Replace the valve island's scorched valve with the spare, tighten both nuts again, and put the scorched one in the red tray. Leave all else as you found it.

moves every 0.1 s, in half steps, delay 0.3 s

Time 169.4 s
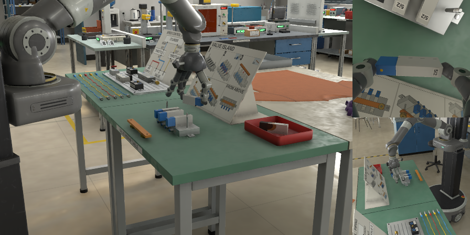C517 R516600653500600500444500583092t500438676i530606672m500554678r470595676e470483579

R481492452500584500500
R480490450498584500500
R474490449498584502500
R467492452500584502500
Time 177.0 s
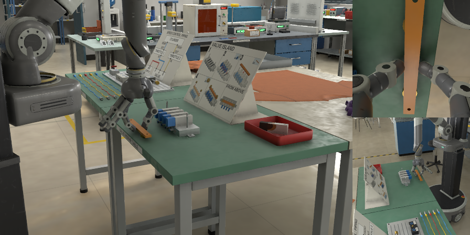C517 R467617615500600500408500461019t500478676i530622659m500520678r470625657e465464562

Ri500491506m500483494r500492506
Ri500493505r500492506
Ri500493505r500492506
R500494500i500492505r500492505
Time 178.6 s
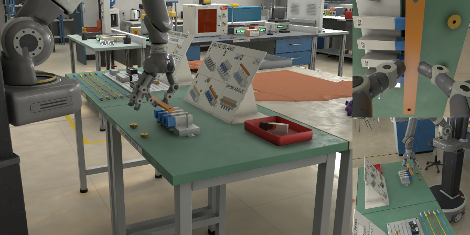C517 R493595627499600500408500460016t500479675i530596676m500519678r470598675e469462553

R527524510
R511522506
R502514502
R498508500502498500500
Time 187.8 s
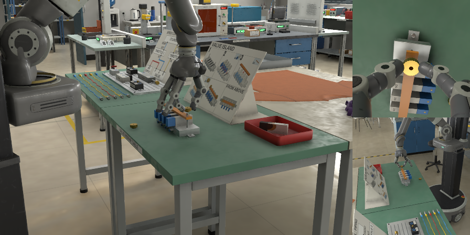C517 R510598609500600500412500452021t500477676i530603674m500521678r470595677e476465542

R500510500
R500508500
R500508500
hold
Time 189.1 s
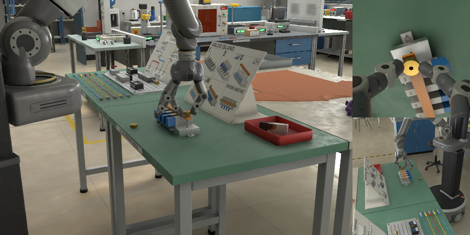C517 R510601609500600500403500525021t500477676i530603674m500521678r470595677e473463548

R502500500500612500500
R502500500500610500500
R502500500500610500500
R502500500500612500500
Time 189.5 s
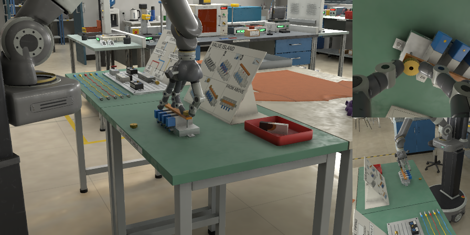C517 R510601609500600500455500589021t500477676i530603674m500521678r470595677e467461554

R502500500500614500500
R500500500500616500500
R500500500500616500500
R502500500500616500500
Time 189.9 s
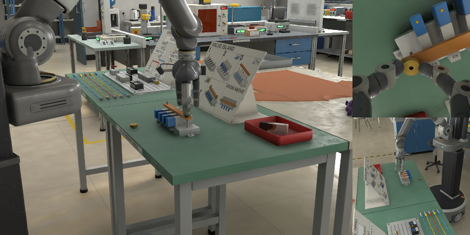C517 R510601609500600500539500592021t500477676i530603674m500521678r470595677e462460561

R500500500500614500500
R500500500500614500500
R500500500500616500500e477504529
R500498500500616500500
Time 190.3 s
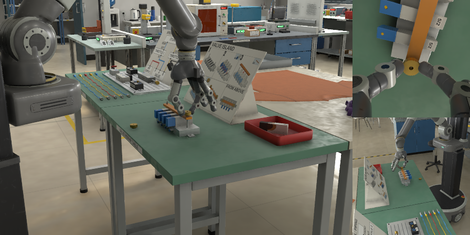C517 R510601609500600500596500528021t500477676i530602674m500521678r470595677e456460568

R500498498500616500500
R500500500500616500500
R500500500500616500500
R498498500500616500500
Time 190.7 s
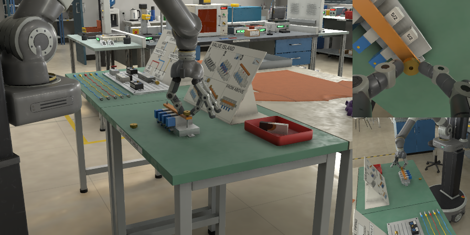C517 R510601609500600500588500452021t500477676i530602674m500521678r470595677e450461575

R498498500500616500500
R500498500498616500500
R500498500498616500500
R498498500500616500500
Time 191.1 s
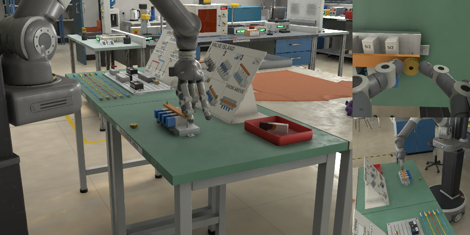C517 R510601609500600500505500400021t500477676i530602674m500521678r470595677e443464583

R498498500500614498500
R500498500500616500500
R500498502500616500500
R500498502500600500500t500506498i500503498m500491497
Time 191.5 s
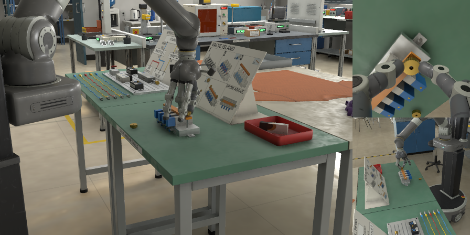C517 R510601609500600500433500426021t500477676i530602674m500521678r470595677e435470592

R500498502500560500500t500501500i500501500m500498500
R500498502500524500500t500499500m500501500
Rt500497500m500502500
Rt500496499m500503499
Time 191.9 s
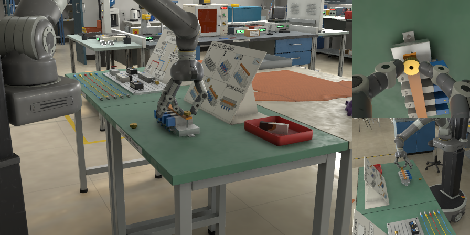C517 R510601609500600500400500498022t500477676i530602674m500522679r470595677e429477599

Rt500494499i500504498m500506499r500505497e495506505
Rt500495500i500513492m500505500r500517491
Ri500516488m500503500r500519489
R500500498500482500500i500513490r500518488
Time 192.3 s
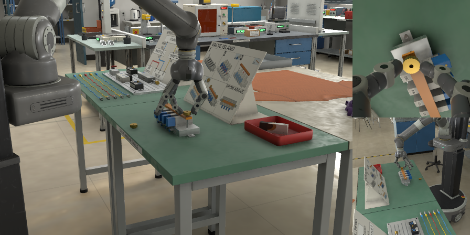C517 R510600610500600500400500501029t500473676i530604673m500525678r470595676e428477600

R500500498500436500500i500509493r500513490
R500500500500398500500i500509492r500511492
R500500500500386500500i500509492r500507494
R500500500500384500500i500505496
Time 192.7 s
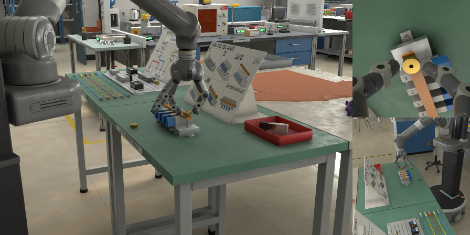C517 R510601609500600500401500488035t500470676i530615665m500528678r470615665e430475598

R500498500500384500500i500503497r500502498
R500498500500384500500i500505496
R500500500500384500500i500503497
R500500500500384500500
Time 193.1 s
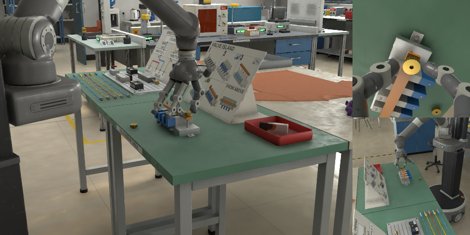C517 R510601609500600500446500416035t500470676i530621660m500528678r470624658e437468590

R500498500500384500500
R500498498500386502500
R500500498500386502500
R500500500500384500500
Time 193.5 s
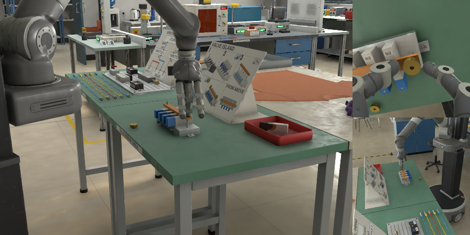C517 R510601609501600500543500410035t500470676i530624657m500528678r470624657e444463581

R498500500502384500500
R498500500500384502500
R500500498500386502500
R502498500500386500500
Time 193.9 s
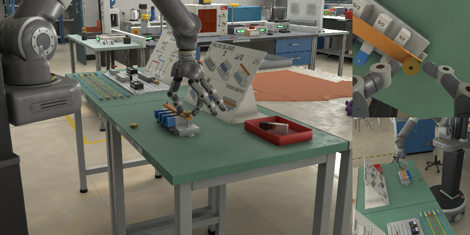C517 R510601609501600500597500477035t500470676i530625657m500528678r470624657e451461573

R500498500500386500500
R500500500500384500500
R500500500500384502500
R500500498500386502500
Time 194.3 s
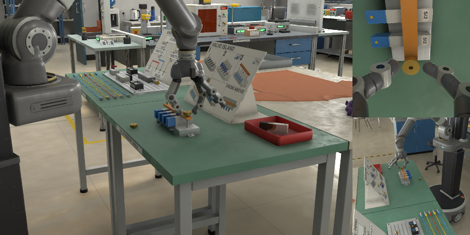C517 R510600609500600500585500553035t500470676i530625657m500528678r470624657e457460566

R500500500500386500500
R500500500500386500500
R500500500500388500500
R500500498500390500500
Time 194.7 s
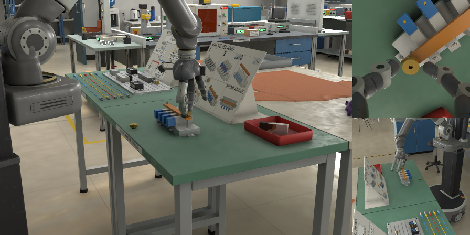C517 R510600609500600500512500599035t500470676i530625657m500528678r470624657e464460559

R500500500500390502500
R500500500500390502500
R500500500500390500500
R500500500500390500500
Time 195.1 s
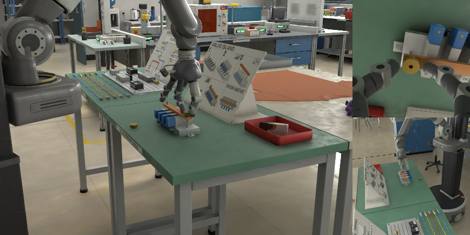C517 R510600609500600500432500573035t500470676i530625657m500528678r470624657e469462552

R500502500500392500500
R502502500500398500500t500503500m500497500
R500500500500426500500t500511500m500489500
R498500500500464500500t500512500m500488500
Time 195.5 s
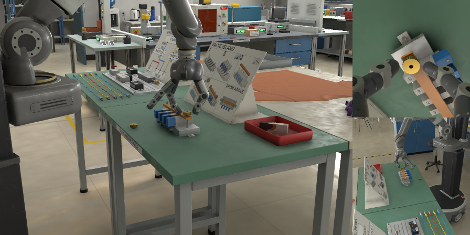C517 R510600609500600500401500487035t500470676i530625657m500528678r470624657e474464546

R500500500500488500500t500502499m500498499
R500500500t500502498i500497502m500494497r500498502
Rt500506497i500493506m500488495r500494505
Rt500508497i500492506m500486495r500493506
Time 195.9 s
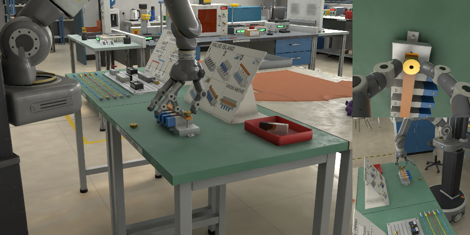C517 R510600609500600500412500452024t500476677i530625657m500523679r470624657e477466544

Ri500492506r500492506
Rt500510497i500492506m500485495r500492506
R500498500500518500500i500492505r500492506
R500498500500558500500t500509497i500492505r500492505
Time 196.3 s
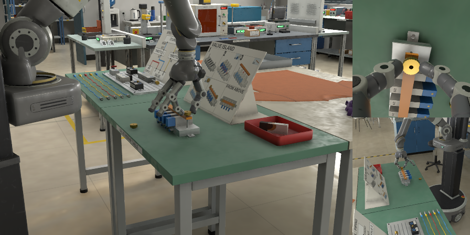C517 R510601609500600500412500452023t500476675i530616663m500522678r470618663e477466544

R500500500500592500500i500492505r500492505
R500498500500604500500i500492504r500492505
R500498500500606500500i500492504r500492505
R500500500500608500500i500493504r500492504
